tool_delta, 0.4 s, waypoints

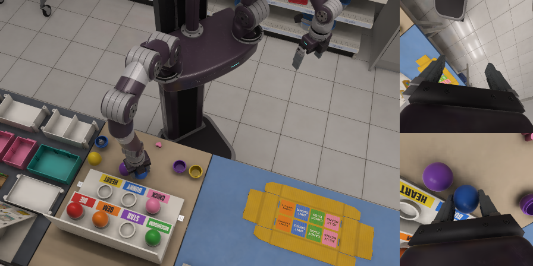R -207 1372 589, 0 100 1, 89 -1 46, 54. L 419 981 871, 0 100 0, 85 0 52, 94. Base. Camera 1405, 3 87 49, 100 -3 0

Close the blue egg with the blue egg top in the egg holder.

R551477456500500513488 L500501500500500500500 B500500500
